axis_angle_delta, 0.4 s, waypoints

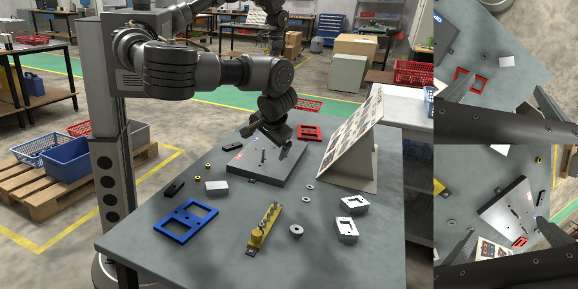R 474 -365 1026, 5 58 -81, -68 61 40, 110. L 585 271 1124, 0 0 -100, 0 100 0, 110. Base. Camera 308 -1200 1422, 2 90 -44, 100 0 3

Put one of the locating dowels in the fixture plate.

right position: 1.8 -5.4 1.3; rotation: -0.75 -0.18 0.63 29.4
left position: 0.0 0.0 0.1
base: 0.0 0.0 0.0
